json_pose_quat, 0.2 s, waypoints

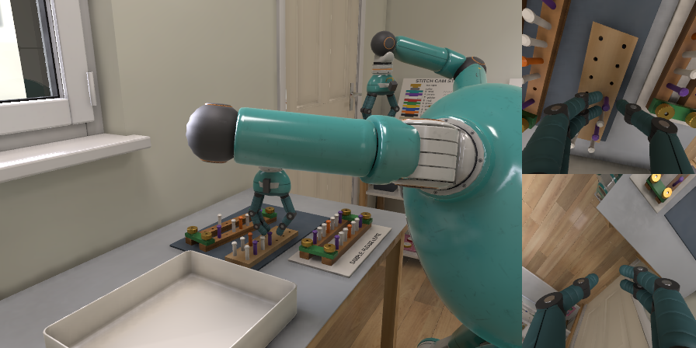R 348 -348 252, -1 0 -100, 68 74 -1, 29, tips 0 -24 145, 12 23 147, -12 23 147. L 438 134 58, 0 1 -100, -97 -23 0, 19, tips 0 19 145, 12 -17 147, -12 -17 147. Base. Camera -55 900 445, 54 -80 -27, -83 -56 -2
{"right": {"position": [0.348, -0.348, 0.252], "rotation": [0.003, -0.363, -0.932, 0.004], "gripper": 0.029, "thumb": [0.000, -0.024, 0.145], "index": [0.012, 0.023, 0.147], "middle": [-0.012, 0.023, 0.147]}, "left": {"position": [0.438, 0.134, 0.058], "rotation": [0.003, -0.783, 0.622, 0.003], "gripper": 0.019, "thumb": [0.000, 0.019, 0.145], "index": [0.012, -0.017, 0.147], "middle": [-0.012, -0.017, 0.147]}, "base": [0.000, 0.000, 0.000]}

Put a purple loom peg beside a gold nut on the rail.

{"right": {"position": [0.349, -0.348, 0.253], "thumb": [0.000, -0.023, 0.145], "index": [0.012, 0.022, 0.146], "middle": [-0.012, 0.022, 0.147]}, "left": {"position": [0.438, 0.135, 0.046], "rotation": [0.002, -0.786, 0.618, 0.000], "index": [0.012, -0.018, 0.147]}}
